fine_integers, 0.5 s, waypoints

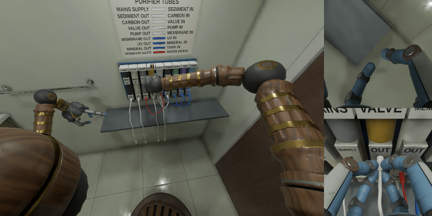R 792 286 1151, 79 39 -47, 0 -77 -63, 5, tips 0 -12 177, 19 2 175, -1 13 179, -9 1 177. L 468 670 980, 33 -13 -94, -91 -32 -27, 24, tips 0 22 179, 146 0 158, 0 -22 179, -146 0 157. Base. Head 15 44. Camera 109 23 1587, 70 19 -69, 26 -97 0
79174,28596,115136,-22408,3983,-11018,532,0,-1163,17736,1864,220,17507,-128,1329,17942,-855,116,17650,46789,66988,98013,-24207,17790,-5296,2421,0,2185,17864,14568,-20,15793,-17,-2196,17886,-14603,-15,15745,0,0,0,2630,7664

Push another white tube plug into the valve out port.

79113,28293,114986,-22355,3963,-11066,0,0,637,16622,-152,3,16322,37,-1741,15924,1492,-31,16010,47072,67146,97758,-24228,17798,-5284,2418,0,2217,17864,14534,-21,15802,-15,-2269,17856,-14520,-16,15775,118,63,12,2612,7668
